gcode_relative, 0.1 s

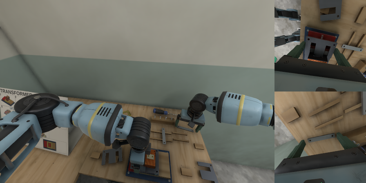R 517 -300 25, -1 -1 -100, 33 94 -1, 106. L 349 -6 63, 0 0 -100, 99 -16 0, 95. Head 0 38. Camera 182 0 565, 79 0 -62, 0 -100 0

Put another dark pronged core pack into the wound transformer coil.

T1 G91 G1 X-0.3 Y0.1 Z-3.8
T2 G91 G1 X-0.9 Y-8.6 Z0.2 A0.0 B0.0 C0.0 S85.0
